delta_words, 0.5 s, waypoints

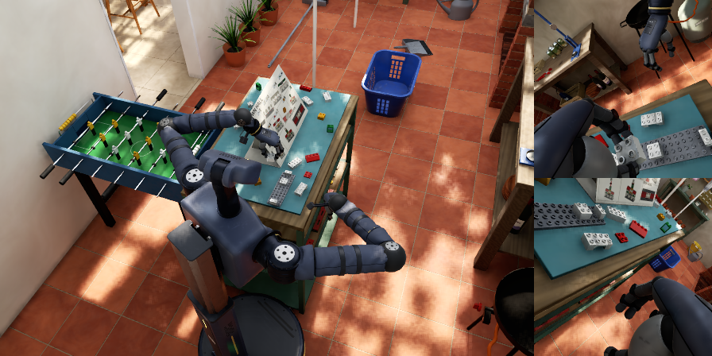R 152 1497 1084, 0 100 1, -4 -1 100, 44, tips 15 17 124, 24 77 126, 6 76 125, -10 40 66, -21 39 59. L -77 1344 1277, -1 100 0, -99 -1 14, 25, tips 15 -26 124, 24 -66 125, 6 -66 125, -10 -43 56, -22 -42 51. Base. Camera 2437, -5 76 65, 100 7 0

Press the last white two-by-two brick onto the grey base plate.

R right 0 open 1t500500500i500500500m500500500r500500500l500500500 L right 14 down 125 near 49 cw 14 close 15t503468488i498517494m499516494r500500500l501501500 B500500500
